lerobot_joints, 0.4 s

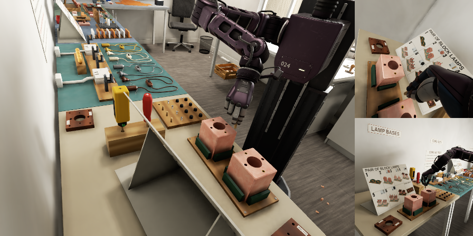R joints 101 29 -105 113 59 -63 74, 501 5 176, 0 0 -100, 94 35 0, 0, tips 13 33 105, 20 41 105, 6 47 106, -8 34 52, -18 33 47. Torso joints 631. Base. Camera 1009 210 519, -62 -54 -57, -70 70 10
{"j1.pos": 100.9, "j2.pos": 29.0, "j3.pos": -105.1, "j4.pos": 112.9, "j5.pos": 58.8, "j6.pos": -63.3, "j7.pos": 74.3, "grip.pos": 0, "thumb_x.pos": 12.6, "thumb_y.pos": 32.7, "thumb_z.pos": 105.0, "index_x.pos": 19.5, "index_y.pos": 41.2, "index_z.pos": 105.3, "middle_x.pos": 5.6, "middle_y.pos": 46.6, "middle_z.pos": 106.2, "ring_x.pos": -8.1, "ring_y.pos": 34.4, "ring_z.pos": 52.1, "little_x.pos": -18.1, "little_y.pos": 33.2, "little_z.pos": 46.6, "t1.pos": 631.3, "forward.pos": 0.0, "left.pos": 0.0, "turn_left.pos": 0.0}

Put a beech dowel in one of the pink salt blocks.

{"j1.pos": 97.7, "j2.pos": 12.2, "j3.pos": -103.9, "j4.pos": 99.6, "j5.pos": 58.1, "j6.pos": -64.8, "j7.pos": 78.3, "grip.pos": 0, "thumb_x.pos": 12.1, "thumb_y.pos": 37.8, "thumb_z.pos": 103.5, "index_x.pos": 19.6, "index_y.pos": 41.6, "index_z.pos": 105.5, "middle_x.pos": 5.2, "middle_y.pos": 42.3, "middle_z.pos": 104.3, "ring_x.pos": -8.1, "ring_y.pos": 34.5, "ring_z.pos": 52.0, "little_x.pos": -17.9, "little_y.pos": 33.3, "little_z.pos": 46.9, "t1.pos": 632.0, "forward.pos": 0.2, "left.pos": 0.0, "turn_left.pos": 0.0}
